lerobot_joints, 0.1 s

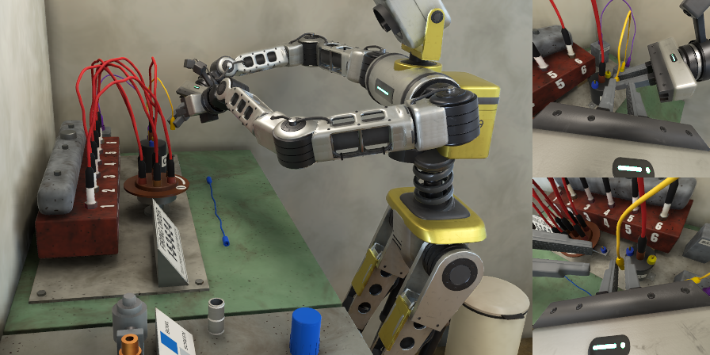R joints 95 71 -103 95 -66 31 -33, 567 -299 171, 64 50 -58, 64 -77 5, 12. L joints 76 -7 -77 69 -136 36 29, 542 -261 209, 51 -76 -41, -83 -56 0, 20. Torso joints 433. Base. Camera 571 1270 608, -15 -92 -35, -99 14 4
{"right_j1.pos": 95.1, "right_j2.pos": 71.3, "right_j3.pos": -102.8, "right_j4.pos": 94.9, "right_j5.pos": -65.5, "right_j6.pos": 30.6, "right_j7.pos": -32.8, "right_grip.pos": 11, "left_j1.pos": 75.7, "left_j2.pos": -7.3, "left_j3.pos": -77.0, "left_j4.pos": 68.9, "left_j5.pos": -135.7, "left_j6.pos": 36.2, "left_j7.pos": 29.4, "left_grip.pos": 18, "t1.pos": 433.1, "forward.pos": 0.0, "left.pos": 0.0, "turn_left.pos": 0.0}

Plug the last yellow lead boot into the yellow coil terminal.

{"right_j1.pos": 90.0, "right_j2.pos": 66.7, "right_j3.pos": -96.1, "right_j4.pos": 81.3, "right_j5.pos": -51.4, "right_j6.pos": 37.4, "right_j7.pos": -49.1, "right_grip.pos": 0, "left_j1.pos": 76.1, "left_j2.pos": -5.8, "left_j3.pos": -76.1, "left_j4.pos": 73.3, "left_j5.pos": -137.1, "left_j6.pos": 39.2, "left_j7.pos": 31.6, "left_grip.pos": 18, "t1.pos": 433.1, "forward.pos": 0.1, "left.pos": 0.0, "turn_left.pos": 0.0}
